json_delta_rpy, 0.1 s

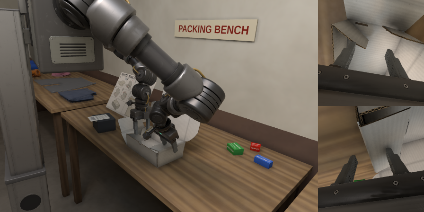R 446 -110 89, 41 16 -90, -16 98 10, 61. L 415 103 88, 2 0 -100, 99 12 2, 63. Base. Camera -97 -848 583, 51 80 -32, 85 -53 4

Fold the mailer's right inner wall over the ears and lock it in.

{"right": {"grip": 0.55}, "left": {"position": {"x": -0.5, "y": -0.1, "z": 1.7}, "rotation": {"roll": 0.0, "pitch": 0.2, "yaw": 0.0}, "grip": 0.80}}
